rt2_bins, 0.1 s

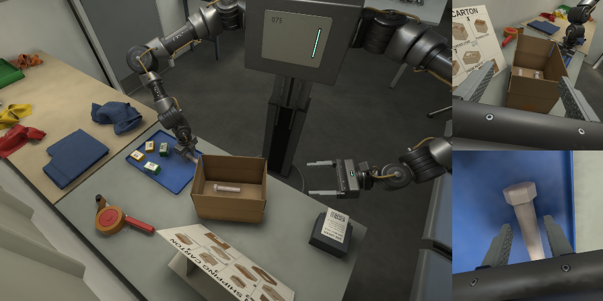R 392 -358 25, -1 0 -100, -98 20 1, 45. L 502 191 321, 25 -93 -26, -97 -26 0, 90. Base. Camera 945 132 941, -56 -29 -78, -41 91 -4

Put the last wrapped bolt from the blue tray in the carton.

0 128 128 128 128 128 128 152 128 128 128 128 128 128 47 128 128 128
